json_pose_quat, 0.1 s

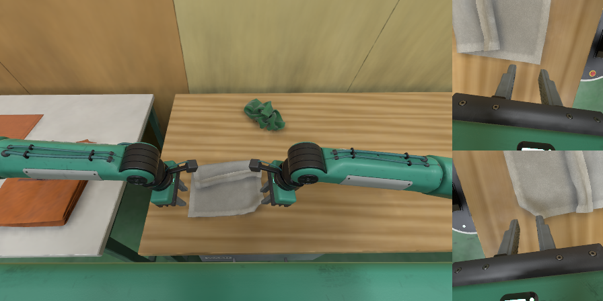R 390 -118 918, 8 26 -96, 100 0 9, 26. L 390 131 917, 9 -25 -96, -100 0 -9, 35. Base. Head 0 52. Camera 130 0 1474, 61 0 -79, 0 -100 0
{"right": {"position": [0.390, -0.118, 0.918], "rotation": [0.061, -0.697, -0.703, -0.123], "gripper": 0.026}, "left": {"position": [0.390, 0.131, 0.917], "rotation": [0.059, 0.696, -0.705, 0.122], "gripper": 0.035}, "base": [0.000, 0.000, 0.000], "head": [-0.001, 0.907]}

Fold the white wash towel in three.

{"right": {"position": [0.389, -0.106, 0.895], "rotation": [0.065, -0.686, -0.714, -0.120], "gripper": 0.032}, "left": {"position": [0.386, 0.125, 0.894], "rotation": [0.061, 0.696, -0.705, 0.120]}, "head": [-0.003, 0.907]}
